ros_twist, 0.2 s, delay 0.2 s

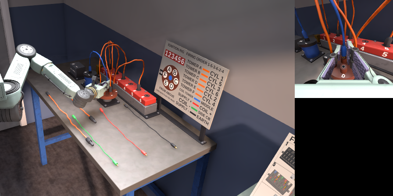R 762 189 118, 80 59 -11, 59 -81 0, 15. Base. Camera 139 -1203 909, 47 73 -50, 86 -51 7

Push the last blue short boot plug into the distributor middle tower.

twist: {linear: {x: 0.000, y: -0.001, z: -0.002}, angular: {x: 0.00, y: 0.00, z: 0.00}}
gripper: {position: 0.000}
cmd_vel: {linear: {x: 0.000, y: 0.000}, angular: {z: 0.00}}
